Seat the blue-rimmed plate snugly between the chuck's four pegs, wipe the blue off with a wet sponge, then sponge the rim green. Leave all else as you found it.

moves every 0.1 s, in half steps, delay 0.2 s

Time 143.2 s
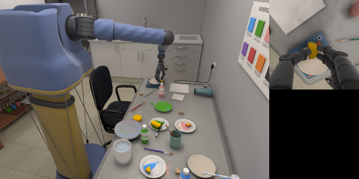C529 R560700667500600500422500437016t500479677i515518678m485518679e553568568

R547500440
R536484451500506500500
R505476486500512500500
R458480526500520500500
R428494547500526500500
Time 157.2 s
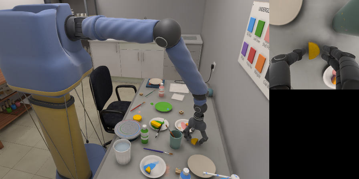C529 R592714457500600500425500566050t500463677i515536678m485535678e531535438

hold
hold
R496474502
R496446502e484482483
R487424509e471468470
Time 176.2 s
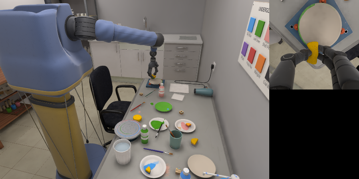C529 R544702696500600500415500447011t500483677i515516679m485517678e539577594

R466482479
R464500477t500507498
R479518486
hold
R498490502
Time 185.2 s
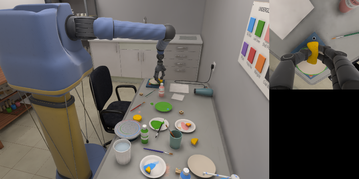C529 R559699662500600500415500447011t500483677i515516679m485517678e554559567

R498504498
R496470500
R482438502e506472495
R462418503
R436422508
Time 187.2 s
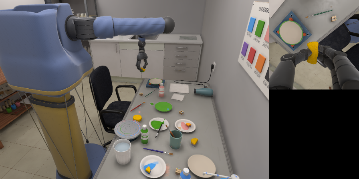C529 R513667667500600500415500447011t500483677i515516679m485517678e553547573

R510512389500496500500
R508512393500496500500e520502412
R507514395498496500500e518500410
R507514397500494500500e514500408
R509514395
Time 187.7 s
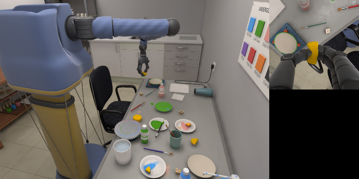C529 R516671644500600500417501445011t500483677i515516679m485517678e559548555

R509512395500496502500
R508514393498496502500
R509514395498494500500
R509516395
R507516399500496500500
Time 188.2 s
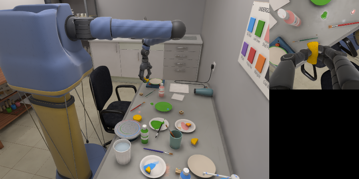C529 R519675616500600500419500441011t500483677i515516679m485517678e562549528

R507516397500496500500
R507516397500496500500
R509516395498494500500
R509516397
R509518399500496502500
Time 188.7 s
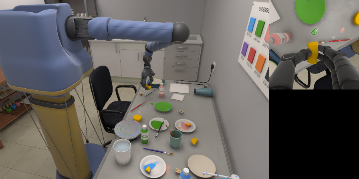C529 R522681588500600500422500438011t500483677i515516679m485517678e559548501

R507518397500496502500
R509516395500496500500e461480397
R509518397500494498500e461484399
R507520399
R507520397500496500500
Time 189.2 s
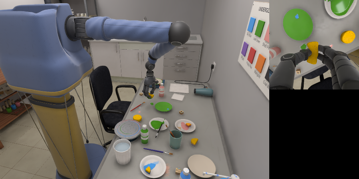C529 R526686560500600500425500434011t500483677i515516679m485517678e552543474

R509520395500496500500
R509520397502496500500
R509520399502496500500e451476426
R509522397500494500500e452478432
R509522399e452478438
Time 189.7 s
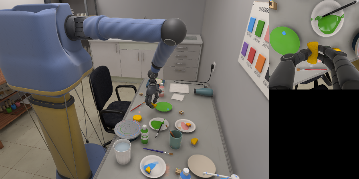C529 R529693532500600500427500431011t500483677i515516679m485517678e540537451

R509522399500496500500e453476442
R509522401500496500500e457480452
R508526409500496500500e467482463
R505540439e491502489
R501552470
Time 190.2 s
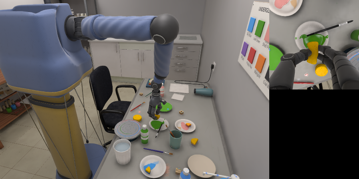C529 R532700505500600500431500428011t500483677i515516679m485517678e528530434

R501544492
R500530500e529510534
R498512502e520502524
Re511498513
hold
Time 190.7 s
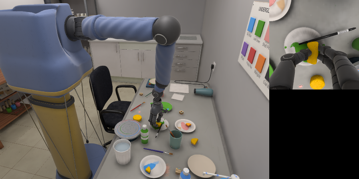C529 R533711498500600500431500428011t500483677i515516679m485517678e530532437

hold
hold
hold
R500498502
R500498504
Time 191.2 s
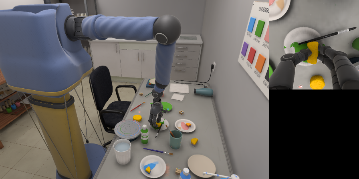C529 R533711498500600500431500428011t500483677i515516679m485517678e531532438

R500498504
hold
hold
Rm500496499
Rt500499499i500501499m500502500
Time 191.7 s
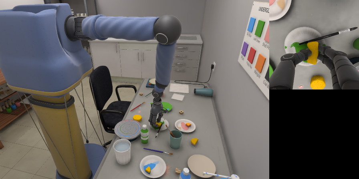C529 R534711499500600500431500428011t500483677i515516679m485517678e531532439

Rt500488500i500512500m500511500
Rt500483499i500517499m500516499
Rt500484499i500516499m500514499
Rt500490499i500509499
Rt500497500m500503500
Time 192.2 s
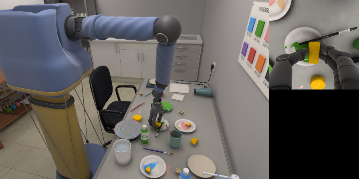C529 R534711499500600500431500428038t500469677i515529678m485530678e531532439

hold
hold
hold
R498478500
R498456502
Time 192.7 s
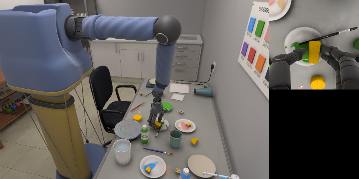C529 R534711499500600500431500428049t500463677i515535678m485535678e531532439

R498436500e467474465
R498426500e460470459
R498416502e456462458
R498416502500498500500e461462467
R500444502
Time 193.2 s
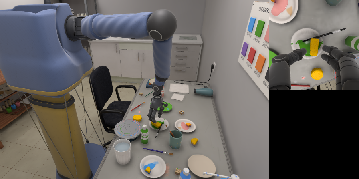C529 R533697499500600500431500428049t500463677i515535678m485535678e524526431

hold
R500498502
hold
hold
hold
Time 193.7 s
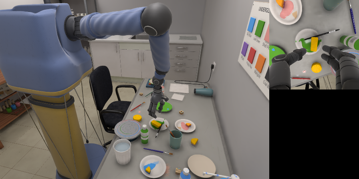C529 R534687499500600500432500427049t500463677i515535678m485535678e518520426

hold
hold
hold
hold
hold
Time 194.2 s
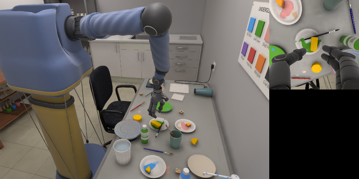C529 R534687499500600500432500427049t500463677i515535678m485535678e518520426

hold
hold
hold
hold
hold
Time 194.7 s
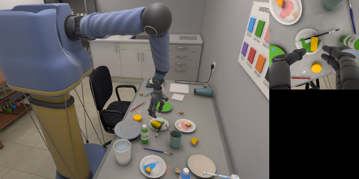C529 R534687499500600500432500427049t500463677i515535678m485535678e518520426

hold
hold
hold
hold
hold
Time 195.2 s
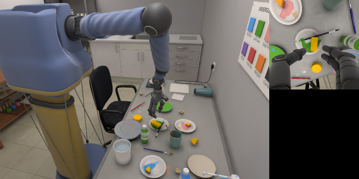C529 R534687499500600500432500427049t500463677i515535678m485535678e518520426

done
